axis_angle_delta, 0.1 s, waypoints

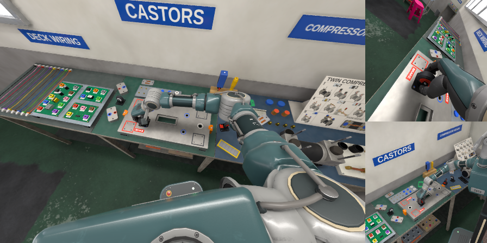R 516 149 113, 0 0 -100, 35 94 0, 24, tips 15 28 124, 24 66 126, 6 67 126, -10 43 56, -22 42 51. Base. Head -10 60. Camera 140 -14 719, 48 -9 -87, -17 -98 0

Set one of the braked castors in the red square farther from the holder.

position: 0.7 7.5 -0.8; rotation: 0.02 -0.01 -1.00 1.2; gripper: 0.9; thumb: 0.3 2.8 -1.0; index: -0.2 -1.4 -0.4; middle: -0.1 -1.5 -0.6; ring: 0.0 0.0 0.1; little: 0.0 0.0 0.0
base: 0.0 0.0 0.0
head: 0.1 -0.1
